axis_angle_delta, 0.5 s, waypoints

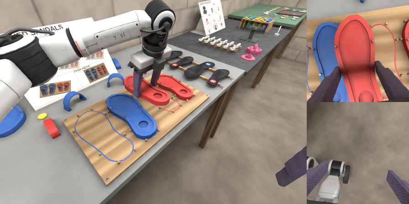R 339 -270 120, 0 0 -100, 0 -100 0, 128. L 578 172 105, 14 22 -97, 86 -51 0, 73. Base. Camera 151 22 436, 72 20 -66, 26 -96 0

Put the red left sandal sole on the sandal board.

right position: 0.1 0.1 0.0
left position: 5.1 -2.9 -3.8; rotation: -0.16 0.47 -0.87 0.6; gripper: 6.4
base: 0.0 0.0 0.0
